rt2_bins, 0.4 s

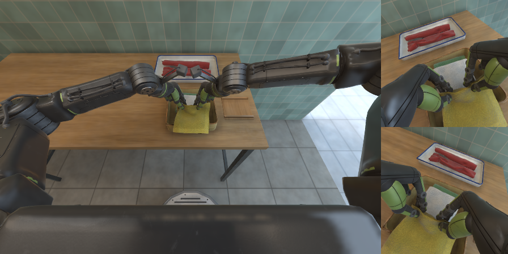R 478 -32 112, -14 36 -92, 99 2 -14, 2, tips 12 37 124, 25 51 126, 6 58 124, -10 43 56, -22 41 51. L 478 35 112, -14 -39 -91, -99 -1 16, 3, tips 16 -37 124, 26 -52 126, 6 -59 123, -10 -43 56, -22 -42 51. Base. Head 0 57. Camera 93 0 545, 54 0 -84, 0 -100 0

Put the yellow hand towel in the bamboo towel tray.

0 144 128 127 128 128 126 255 128 128 128 128 128 128 128 128 128 128 128 128 128 128 128 144 128 127 128 128 128 255 128 128 128 128 128 128 128 128 128 128 128 128 128 128 128 128 128 128 128 128
